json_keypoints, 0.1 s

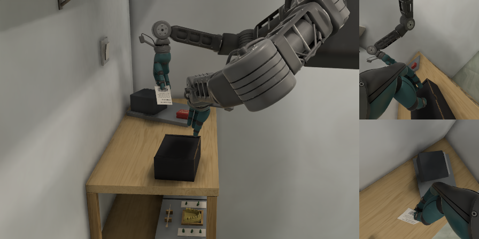R 567 -208 1023, -35 62 -70, 35 -61 -71, 0, tips 14 39 124, 21 48 125, 4 51 125, -12 47 122. L 351 124 1003, 26 -15 -96, -10 98 -18, 25, tips 15 -27 124, 21 -67 125, 4 -67 125, -12 -68 122. Base. Camera 86 1262 1473, 25 -90 -35, -96 -27 -1
{"right": {"points": [609.0, -282.1, 1107.3, 563.7, -201.6, 1030.1, 570.7, -213.8, 1015.9], "thumb": [14.4, 38.6, 124.1], "index": [21.1, 47.8, 124.7], "middle": [3.7, 51.1, 125.1], "ring": [-12.4, 46.6, 121.9]}, "left": {"points": [320.2, 141.4, 1117.4, 348.6, 145.7, 998.7, 353.2, 101.3, 1006.8], "thumb": [15.2, -26.7, 124.5], "index": [21.2, -67.2, 125.1], "middle": [3.7, -67.2, 124.9], "ring": [-12.0, -68.0, 121.7]}, "base": [0.0, 0.0, 0.000]}

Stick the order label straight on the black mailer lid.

{"right": {"points": [601.2, -218.8, 1104.7, 541.2, -147.8, 1028.3, 550.3, -158.3, 1013.9], "thumb": [16.8, 53.6, 118.7], "index": [20.6, 43.9, 122.7], "middle": [4.1, 47.1, 123.2], "ring": [-12.4, 46.5, 121.9]}, "left": {"points": [320.4, 141.5, 1117.4, 348.9, 145.8, 998.7, 353.4, 101.2, 1006.9], "thumb": [15.3, -26.4, 124.6], "index": [21.1, -66.8, 125.0], "middle": [3.7, -67.0, 124.8], "ring": [-12.1, -67.9, 121.7]}, "base": [0.0, 0.1, 0.000]}
